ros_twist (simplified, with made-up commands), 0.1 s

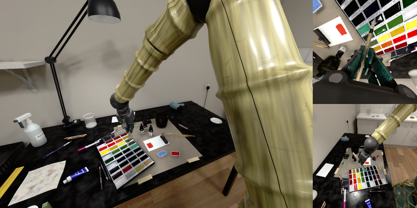R 725 -57 140, 30 -15 -94, 46 89 0, 10. Base. Camera 138 -29 561, 86 -29 -42, -32 -95 0

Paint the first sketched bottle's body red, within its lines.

twist: {linear: {x: 0.030, y: -0.230, z: -0.007}, angular: {x: 0.02, y: 0.01, z: -0.38}}
gripper: {position: 0.000}
cmd_vel: {linear: {x: 0.000, y: 0.000}, angular: {z: 0.00}}
